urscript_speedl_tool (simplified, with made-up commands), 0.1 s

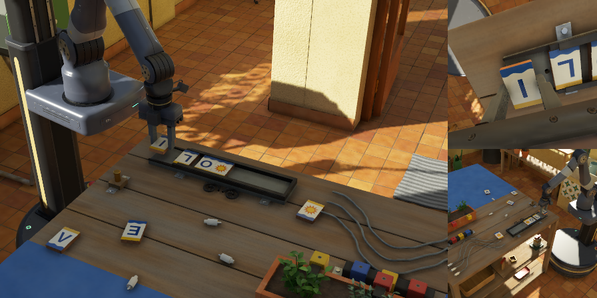R -164 912 1397, 0 100 0, 90 -1 -44, 44. Base. Camera 962, 0 56 83, 100 0 0

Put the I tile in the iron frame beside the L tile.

speedl(in_tool([0.000, -0.001, 0.019, 0.00, 0.00, 0.00]), a=5)
rq_move(166)
set_base([0.000, 0.000, 0.00])
